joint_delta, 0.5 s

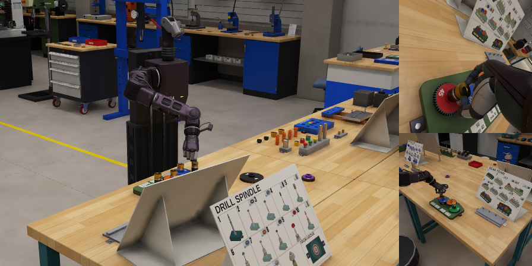R joints 95 39 -114 90 -126 70 -80, 594 -214 939, 0 0 -100, 81 -58 0, 13, tips 10 22 90, 15 56 91, 5 38 53, -9 36 47, -18 35 43. Torso joints 689. Base. Camera 2224 -1352 1671, -78 56 -29, 58 82 2

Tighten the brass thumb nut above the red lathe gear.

R510486483494512511532487t510519491i503483491m500500500r500500500l500500500 T499 B500500500
